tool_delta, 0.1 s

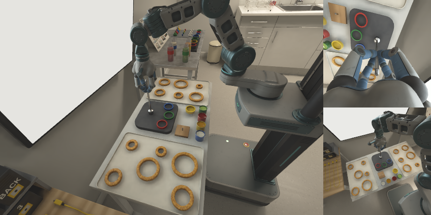R -99 432 620, 0 100 0, -65 0 76, 3, tips 0 -12 156, 11 0 156, 0 10 158, -11 0 157. Base. Camera 632, -4 67 74, 100 6 0

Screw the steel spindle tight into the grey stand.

R500499498500500555497t500522485i467500474m500464471r535500473 B500500500
